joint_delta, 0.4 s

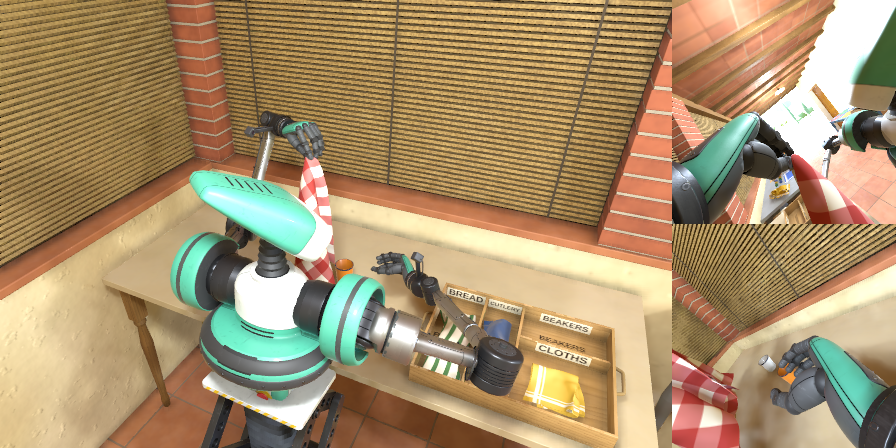R joints 37 78 -51 125 145 -10 3, 443 -103 1031, -4 96 -27, 100 4 1, 34, tips 15 24 124, 21 73 125, 4 73 125, -13 72 122, -27 73 109. L joints 80 16 -8 78 129 -98 -28, 392 89 1384, -34 -71 -61, 26 56 -79, 0, tips 14 -36 125, 21 -49 125, 4 -47 125, -13 -47 121, -28 -49 110. Torso joints 274. Base. Camera -645 -499 1915, 76 37 -54, 44 -90 -1

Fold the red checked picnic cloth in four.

R679466270563439659571496t500503500i500499500m500499500r500499500l500499500 Lt501490497i499506498m500502499r500500500l500500500 B500500500
